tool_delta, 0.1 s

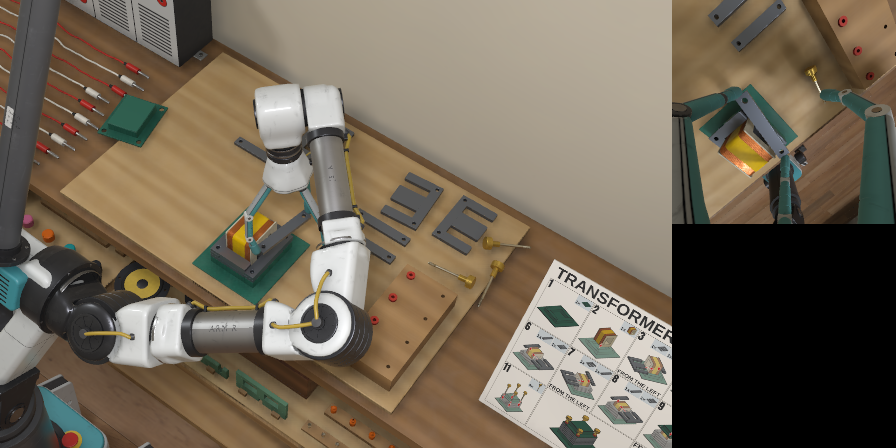R 21 1417 1015, 14 98 -13, -26 -9 -96, 127, tips 0 -72 199, 55 32 201, -64 39 199. Base. Camera 2343, 5 80 59, 100 -6 0

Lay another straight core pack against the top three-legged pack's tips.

R491512541502501484485t500509501i500500500m508489501 B500500500
